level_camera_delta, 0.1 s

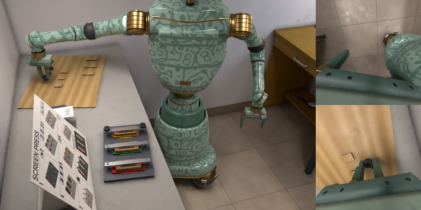R -596 888 1389, 0 100 0, -100 0 7, 24. L 550 1217 1365, 0 100 -1, -100 0 7, 110. Base. Camera 1744, 0 61 79, 100 0 0

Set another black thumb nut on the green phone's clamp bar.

R500500500500500500494 L500500500 B525510533
